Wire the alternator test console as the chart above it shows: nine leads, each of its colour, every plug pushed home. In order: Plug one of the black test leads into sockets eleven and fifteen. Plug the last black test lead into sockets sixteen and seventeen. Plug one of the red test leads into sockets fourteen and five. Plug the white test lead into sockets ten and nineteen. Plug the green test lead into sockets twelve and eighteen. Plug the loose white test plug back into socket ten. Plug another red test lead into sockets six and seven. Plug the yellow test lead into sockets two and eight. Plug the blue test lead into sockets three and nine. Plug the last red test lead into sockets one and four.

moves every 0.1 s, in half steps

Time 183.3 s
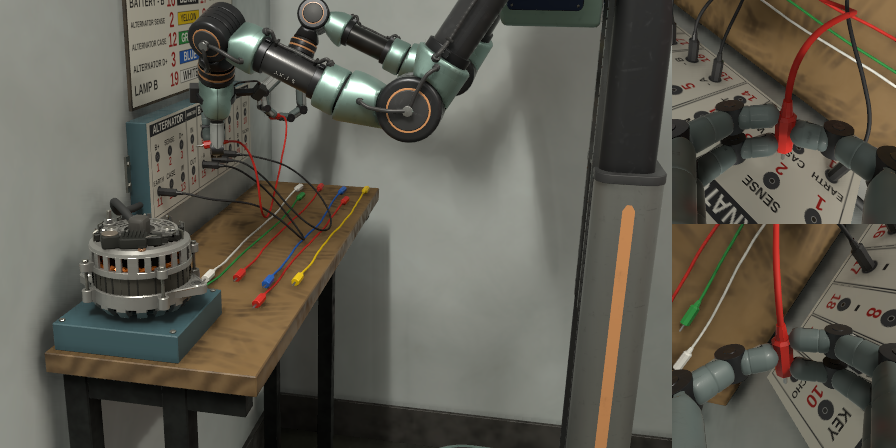C517 R469577688463590476422456455007t500488629i512511630m488511630e565550685 L451576600489585551515552416007t500513628i512489630m488489630e532549554

R501456487491478511500 L513552572511534512500i500514492m500514493
R499458488493480510500 L513552572510534510500
R499464491494482509500 L511550569510532510500
R500472493496486508500 L496544560509526509500
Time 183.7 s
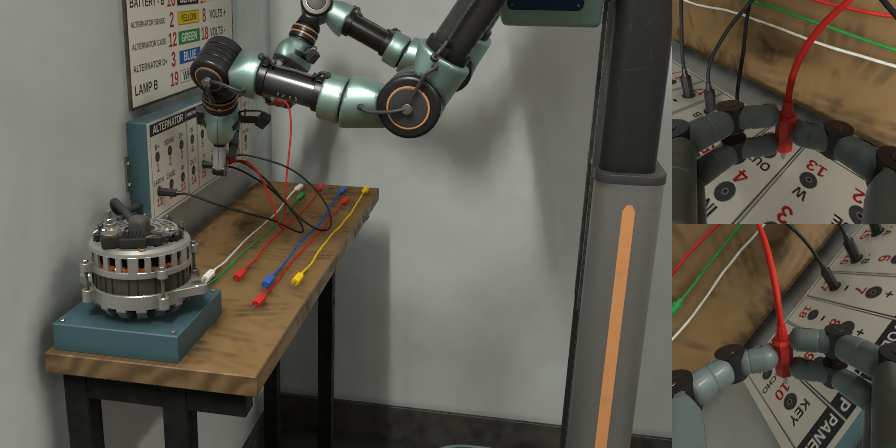C517 R469570686461586467431449448007t500488629i512511630m488511630e564549689 L453586614495581558493557418007t500513629i512489630m488489630e533549562

R501478492495490506500 L482536550505516506500
R501484494495492504500 L473526534502508503500
R500488497497494502500 L472518523
L481508509
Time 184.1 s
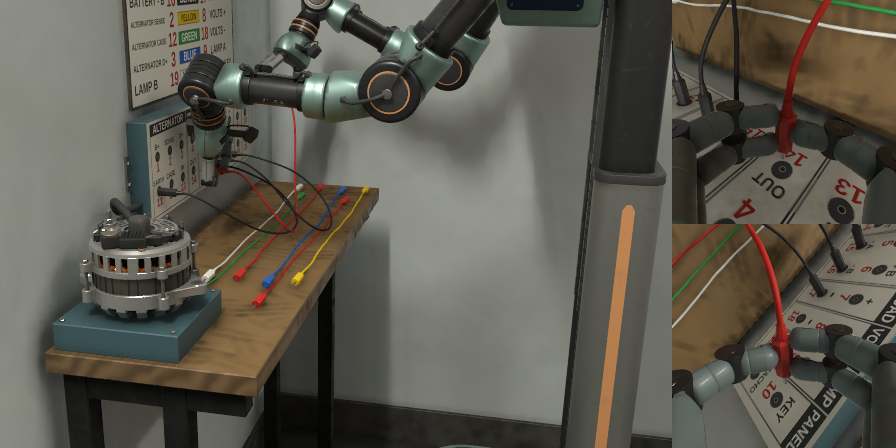C517 R469567685461584462437446445007t500488629i512511630m488511630e564548691 L447593623498580560485559421007t500513629i512489630m488489630e526543566

hold
hold
L503496498
R503498498
